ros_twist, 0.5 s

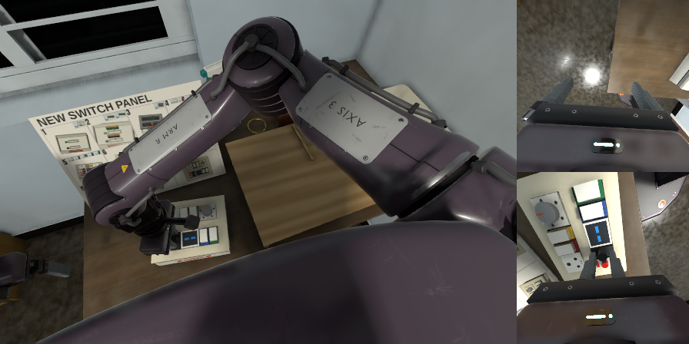R 338 132 88, 0 0 -100, -95 30 0, 24. L 332 421 126, 0 0 -100, 0 -100 0, 110. Base. Head -20 60. Camera 117 -19 702, 47 -17 -87, -34 -94 0

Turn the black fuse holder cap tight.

right_twist: {linear: {x: 0.000, y: -0.001, z: 0.001}, angular: {x: -0.01, y: 0.00, z: 1.69}}
right_gripper: {position: 0.024}
left_twist: {linear: {x: 0.000, y: 0.000, z: 0.000}, angular: {x: 0.00, y: 0.00, z: 0.00}}
left_gripper: {position: 0.110}
cmd_vel: {linear: {x: 0.000, y: 0.000}, angular: {z: 0.000}}
head: {pan: 0.00, tilt: 0.00}
